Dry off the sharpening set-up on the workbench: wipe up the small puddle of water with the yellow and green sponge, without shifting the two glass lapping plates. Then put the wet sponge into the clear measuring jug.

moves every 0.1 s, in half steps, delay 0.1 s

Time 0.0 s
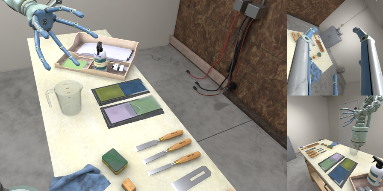C540 R448583402575524439437498422182t500400692i595469692m559581692r441581692l405469692e358525434

hold
R504506499504500499500t500506500i494502500m497495500r503495500l506502500
R507518495508502500500t500512500i489504500m493491500r507491500l511504500
R516538487515504501500t500511500i489503500m493491500r507491500l511503500
R523558481523504504500t500508500i490503500m494491500r506491500l510503500
R528570476529506505500t500505500i490503500m494491500r506491500l510503500
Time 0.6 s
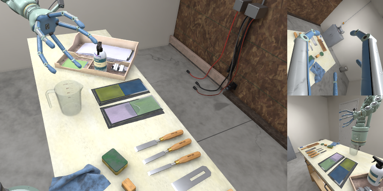C540 R451589400574529439436504424163t500412692i583473692m551571692r449571692l417473692e361526434

R530576476533508504500t500505500i490503500m494491500r506491500l510503500
R530576476535510503500t500506500i490503500m494491500r506491500l510503500
R530576474534510506500t500508500i490503500m494491500r506491500l510503500
R530576474534510506500t500508500i489503500m494491500r506491500l511503500
R528574474534512506500t500509500i489503500m493491500r507491500l511503500
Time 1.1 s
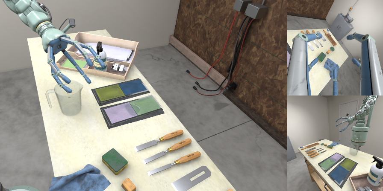C540 R458610394567548444429522434131t500423692i566478692m541556692r459556692l434478692e373530431

R528572474534512506500t500509500i489503500m493491500r507491500l511503500
R528572476534512506500t500509500i489504500m493491500r507491500l511504500
R530570474532514506500t500509500i496501500m497496500r503496500l504501500
R530572476532516506500t500509500i495501500m497496500r503496500l505501500
R530572476532516506500t500510500
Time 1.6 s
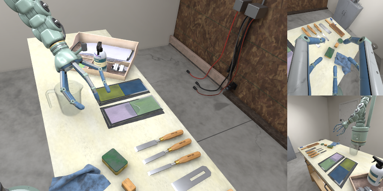C540 R465630388557566451419535453102t500439692i552483692m532544692r468544692l448483692e389534425

R530572476532516506500t500499500i498501500l502501500
R532572476530516507500t500510498i482506497m489484497r511484497l519506497
R532574476530518507500t500503500i499500500m499499500r501499500l501500500
R530576474528518509500t500504500
R532576476528518507500m506508501
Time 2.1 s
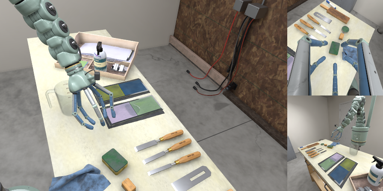C540 R473651382545581461411539478082t500449691i543486691m526536691r474536691l457486691e409541412

R531570480526516507500r498503500
R527564481522514506500
R521548484515512505500
R516536487511508504500
R509522492506504501500
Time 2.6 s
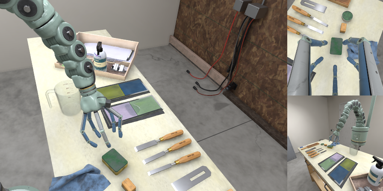C540 R478667378534589471406535497091t500448691i549484692m530542691r470541692l451484692e426551396

R506510497504502499500
R502504500
hold
hold
R500502498
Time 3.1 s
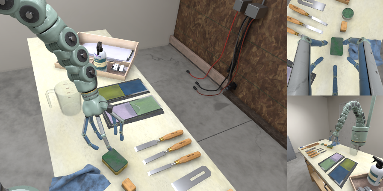C540 R480671377533591473406534501091t500448691i549484692m530542691r470541692l451484692e429553393

R505512495500502500500
R508524490500506500500
R512540486500508500500
R513548485500508500500
R513550485
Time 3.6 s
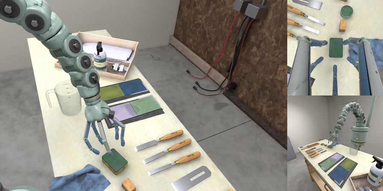C540 R482677374531591472406534505091t500448691i549484692m530542691r470541692l451484692e431558393

R510548488500502498500
R509540492
R507530495t500503500i497501500m498498500r502498500l503501500
R504520497t500508500i492503500m495493500r505493500l508503500
R500510500t500512500i488504500m493490500r507490500l512504500
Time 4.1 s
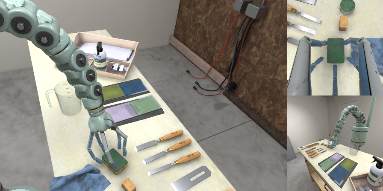C540 R484688372531591471406534507087t500450691i547485692m529540691r471540692l453485692e436569392

R500504500t500512500i488504500m493490500r507490500l512504500
R500504498t500504499i494502499m496495499r504495499l506502499
R500504498t500517496i477508494m486480494r515480494l523508494
R500504500t500503500i498501500m498497500r502497500l503501500
R500504500t500511498i486505496m491487496r510487496l516505496
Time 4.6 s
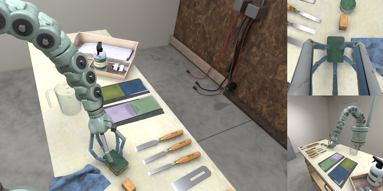C540 R484689372531590471406534506047t500471689i524492689m518524689r482524690l472491690e436570392

R500504500t500494502i510497503m503504502r497504502l494498502
R500504500m503504502r497504502l494498502
Rm504506502r496506502l492497502
Rl496499500
hold
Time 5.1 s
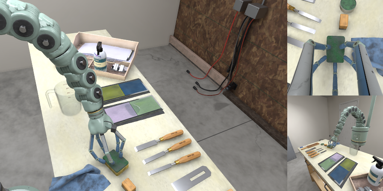C540 R484690372531590471406534506060t500466691i532489692m522530692r479529692l465489692e436571392

R500502502r501499499l500500499
R500500502m499499500l501500500
R500486502m499498500l502501500
R502468502m498498500r501499500l503501500
R506446511m498497500
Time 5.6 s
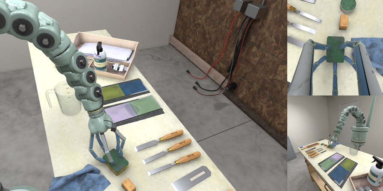C540 R484689372531590471406534506060t500466691i533489692m522530692r479530692l464488692e436570392

R508434521r502498500l503501500
R508440529m498497499
R507456527l503501500
R505480517m498497499r502498499l503501499
Rl504501499
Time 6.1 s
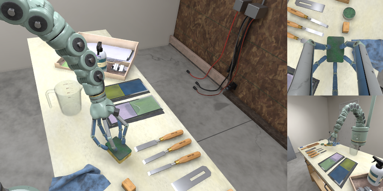C540 R486674377532590472406535506058t500466691i533489692m521529692r479529692l465489692e433559394

Rr502497499
hold
Rm498497499
R500500502t500502500i498501499m497496499r502497499l504501499
R503500518500494500500t500505499i492503498m495493498r505494498l508503498
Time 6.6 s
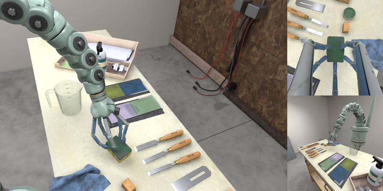C540 R486674378531590471406534506057t500466691i533489692m521528692r480528691l467489692e433559395

R507502537500486500500t500501500i498501500m499498500r501498500l502501500
R509502559500476500500t500505499i493502499m495493498r505493499l508503498
R512504575500468498500t500499501i503499501m500499500r500500501l501500500
R514504583500466498500
R516504584500466498500
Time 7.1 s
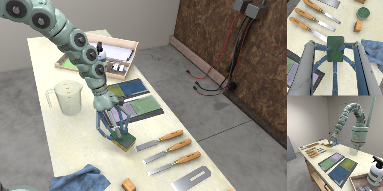C540 R488674390536590476407535491050t500471691i526491691m519526691r481526691l469490691e431560401

R518502586502464498500
R518502586502464498500m498498500r502498499l503501500
R518502584502466498500
R516504584502466498500m498497500r502497499
R516510584500466498500m497496499l504501499
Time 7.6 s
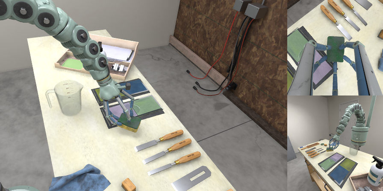C540 R493675415543590490416536460055t500468692i530490691m520528692r480527692l468489692e430563410

R516514583499468496500r502497499
R517520576501472496500
R512520565502476498500m497496499r502497499l504501499
R511516547502484498500r502497499
R508514529502490498500
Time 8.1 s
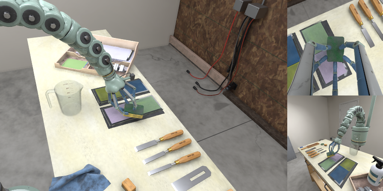C540 R497680436545589501429536440053t500468692i530490691m519527692r481527691l468490692e429570419

Rl504501499
R503500504r502497500
R500498502500500500500l505501499
R500500500m497496498
Rr502497499
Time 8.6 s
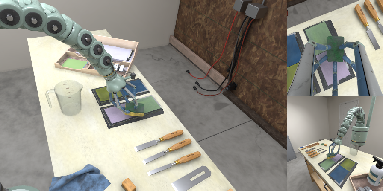C540 R498681439546589502431537438052t500468692i530490691m519527692r481526692l469490691e430573421

hold
hold
R505510503
R507520505
R509530506m498497500
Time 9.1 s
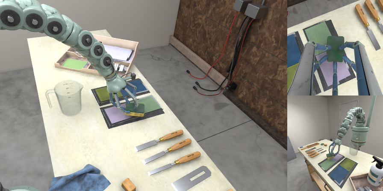C540 R498682439545589502431537438051t500468692i530490691m519526691r481526691l469490691e430574421

R511534506
R515526513
R519508523m498497499
R512500532
R500504533
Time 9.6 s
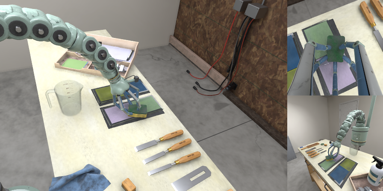C540 R502687442545589502431536438051t500468692i530490691m519526691r481526691l470490691e432582423

R494500534e496508511
R490500534
R486502533
R482500534r501499500
R481500530
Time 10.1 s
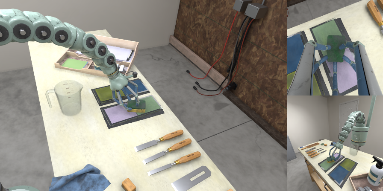C540 R499688452546589502431537438052t500468692i531490691m519526691r482525691l470490691e430585427

R481502526
R472502524l503501500
R468502516m498497500
R467500498
R470500483l503501499
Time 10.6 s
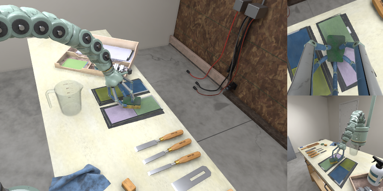C540 R493688457546589502431537438052t500468692i531490691m519526691r481526691l470490692e426583432

R481502465
R499502451l503501499
R514502446m498497499
R525502448r501499500l503501499
R532502453
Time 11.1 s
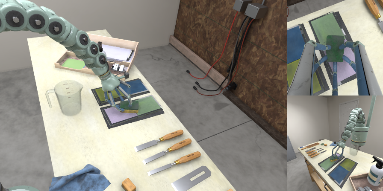C540 R491688447546589502431537438052t500468692i531490691m519526692r481526692l469490692e426578427

R537502460
R543502482r501499499
R545500510
R527500536l504501499
R508500551
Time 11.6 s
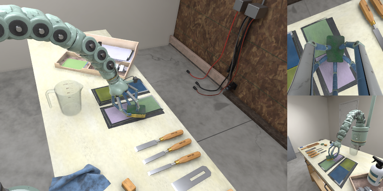C540 R501687442545589502431536438052t500468692i531490691m519526691r481526691l469490691e432581421

R486502554m498498499
R478500555r501499500
R469500549
R463500542
R457496522
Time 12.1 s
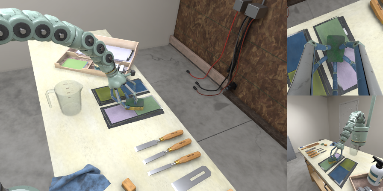C540 R496688455545589502431537438053t500468692i531490691m519526691r481526691l469490691e428584429

R458486504
R469458496
R477434494501502504500m498497500
R474414493500504512500l504501500
R462406493501506518500r502498500
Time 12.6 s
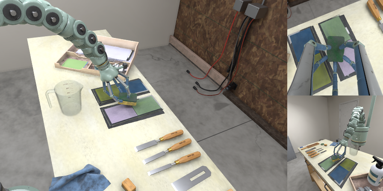C540 R487678456545589502430537438053t500468692i531490691m519527692r481527691l469490691e422573432

R454402493502508522500
R448402492503508524500m497496499
R445408490501508524500
R452412493500508522500l503501499
R465432497501506518500r502497499
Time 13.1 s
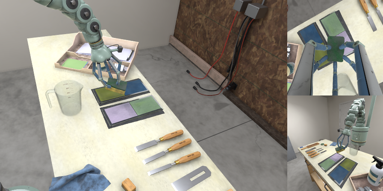C540 R473653453529596502421525444053t500468692i531490691m519526692r481527692l469490692e417548427

R477456496501504514500
R489480498
R496494501499502504500
Rm497496498
hold
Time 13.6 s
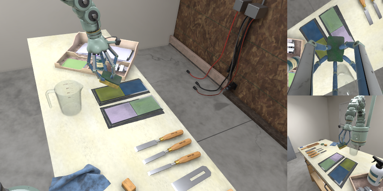C540 R468645452521598502418519447052t500468692i531490691m519526692r481526692l469490692e415540425

hold
Rm498497499
R498498500
R489492498501502506500
R475486495502506512500
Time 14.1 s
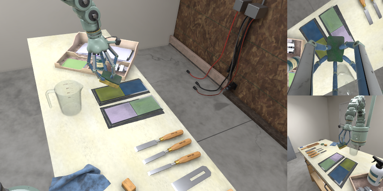C540 R468645452521598502417519447052t500468692i531490691m519526691r481526692l469490692e416540425

R459478489502510522500
R444474486503512528500m498498500
R440472487504512530500l504501498
R436474486504512532500
R432478486504514532500
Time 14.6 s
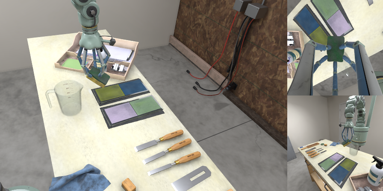C540 R454639449500600504410502455052t500468692i531490691m519526692r481526692l470490691e416536420

R432482484504514532500r502497499
R428488483504512532500
R430492485504512530500l503501500
R434498486503512528500
R438502485503510526500
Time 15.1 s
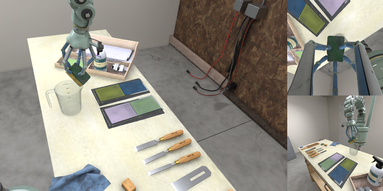C540 R436636446478597509408482465052t500468692i531490691m519527692r481526691l470490691e417532413

R451502489502508520500l503501500
R468502492501504514500
R483502495501502508500m497496499
R492502500501502504500
hold
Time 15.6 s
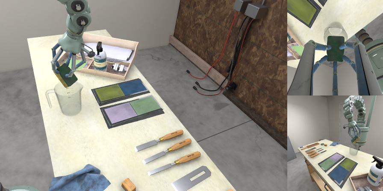C540 R424636444464592513410469470052t500468692i531490691m519526692r481526691l469490692e418533408

R498500500
Rr501498499l504501499
hold
hold
hold
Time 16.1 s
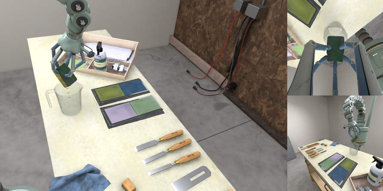C540 R423636444464592513410468471052t500468692i531490691m519526692r481526691l469490692e418533408

R500512500
R498526500
R496540501r501498500
R494548499
R494550499m498497498l504501498
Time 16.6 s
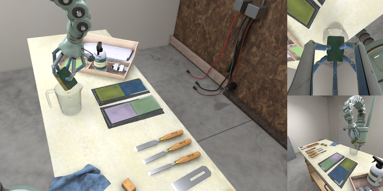C540 R423642444463592513410468471052t500468692i531490691m519526692r481526691l469490692e419536409

R496548501
R494544501
R494542501
R498538500m498497500l503501500
R500532500r502497500
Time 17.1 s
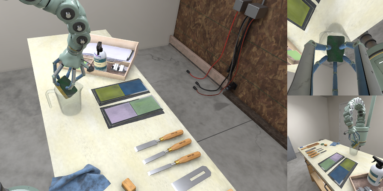C540 R421654444463592513410468471052t500468692i531490691m519526691r481526691l470490691e422544411

R498524500
R498516500
Rm497496499
R500502500r502498499
hold
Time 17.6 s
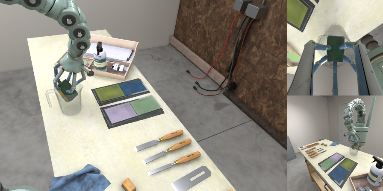C540 R421659444463592513410468471052t500468692i531490691m519526691r481526692l469490691e423548412

hold
hold
Rt500495500i505498500m501501500r498502499l499500500
Rt500491500i508497500m504505500r495507499l494498500
Rm505506500r495507499l492498500
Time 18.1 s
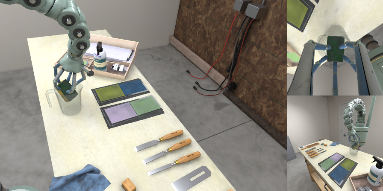C540 R421659444464592513410468471057t500465692i533489692m520528691r480528691l467489692e422548412

Rm504505500r496506500l494498500
Rr499502501
Rm501501500l499500500
R500492500
R500478500
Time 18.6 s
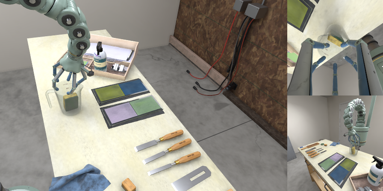C540 R421659444463592513410468471071t500459692i539487692m524534691r475534692l461487692e422548412

R500460500500500498500
R500440502497500494500
R499426504495500487500t500494500i505498500m503504500r497504500l495498500
R497426507492498477500t500489500i511497500m506508500r494508500l490497500e444426505
R500430508488498472500t500485500i515495500m509512500r491512500l486495500
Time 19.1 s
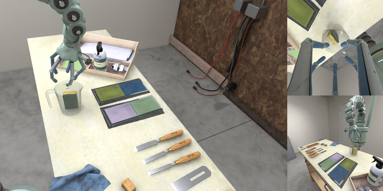C540 R421646444471595511407475472077t500455692i542486692m526536691r474536692l458486692e417537411

R502440512486500468500t500486500i514495500m509512500r491512500l486495500
R504446509485500466500
R500448510485500466500
R502446510487500466500
R502452510488500468500
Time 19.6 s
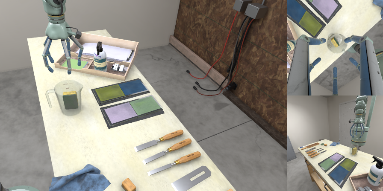C540 R424630446501600500404501473110t500439692i558481692m536549691r464549692l442481692e396520417

R500460508489500474500
R499472504493500483500
R500484502496500491500
hold
hold
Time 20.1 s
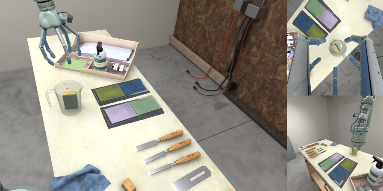C540 R425622447519598493405517472110t500439692i558481692m536549691r464549692l442481692e380514423

hold
hold
hold
hold
hold
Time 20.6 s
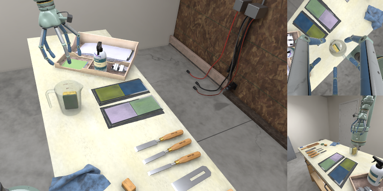C540 R425622447519598493405517472110t500439692i558481692m536549691r464549692l442481692e380514423

hold
hold
hold
hold
hold
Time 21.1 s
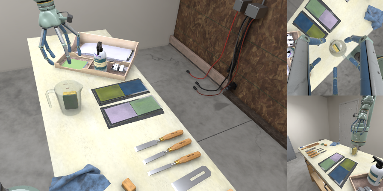C540 R425622447519598493405517472110t500439692i558481692m536549691r464549692l442481692e380514423

hold
hold
hold
hold
